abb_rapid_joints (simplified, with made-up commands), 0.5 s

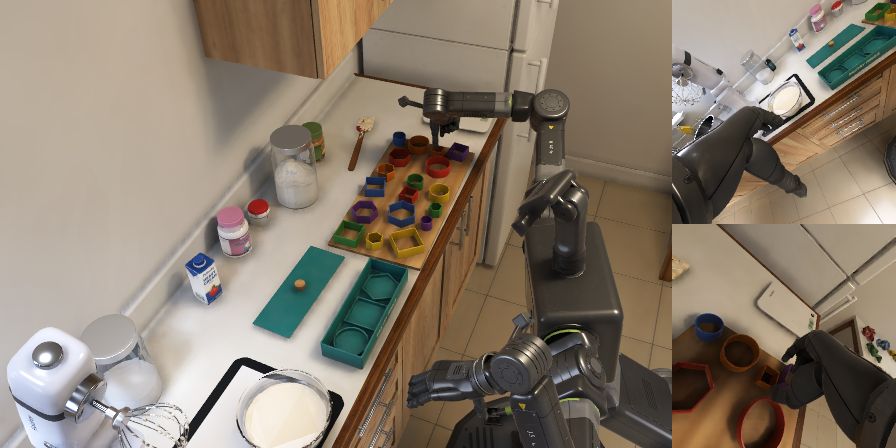R joints 32 112 -25 96 74 -98 103, 298 -673 81, 0 0 -100, -33 -95 0, 27, tips 15 18 124, 15 76 125, 6 44 74, -10 40 66, -21 39 59. L joints 141 79 -67 107 112 -112 19, 301 372 285, 0 0 -100, -94 34 0, 96, tips 15 12 123, 21 -106 124, 4 -106 125, -13 -107 122, -28 -104 102. Torso joints 203. Base. Camera 372 1023 1331, 11 -72 -69, -99 -10 -6
T_ROB_R: MoveAbsJ [31.6,112.3,-24.9,95.5,74.4,-97.9,102.9], v10, fine, tool0;
T_ROB_R: g_MoveTo 26.9;
T_ROB_R: Set_thumb [15.2,17.8,124.1];
T_ROB_R: Set_index [15.3,76.0,125.4];
T_ROB_R: Set_middle [6.0,43.5,74.1];
T_ROB_R: Set_ring [-9.9,40.1,66.3];
T_ROB_R: Set_little [-21.1,39.0,59.5];
T_ROB_L: MoveAbsJ [140.8,79.2,-67.1,107.0,112.2,-112.1,19.5], v10, fine, tool0;
T_ROB_L: g_MoveTo 96.0;
T_ROB_L: Set_thumb [15.1,12.0,123.1];
T_ROB_L: Set_index [21.1,-105.7,124.2];
T_ROB_L: Set_middle [4.0,-106.2,125.3];
T_ROB_L: Set_ring [-12.5,-106.9,121.5];
T_ROB_L: Set_little [-28.1,-104.4,102.2];
Set_torso [202.6];
Set_base [0.0,0.0,0.0];

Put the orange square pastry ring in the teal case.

T_ROB_R: MoveAbsJ [32.8,111.4,-29.1,96.9,73.2,-95.2,104.7], v50, fine, tool0;
T_ROB_R: g_MoveTo 27.5;
T_ROB_R: Set_thumb [15.3,17.3,124.2];
T_ROB_R: Set_index [15.3,76.1,125.4];
T_ROB_R: Set_middle [6.0,43.6,73.6];
T_ROB_R: Set_ring [-10.0,40.2,65.5];
T_ROB_R: Set_little [-21.4,38.9,58.9];
Set_base [0.1,0.0,0.0];
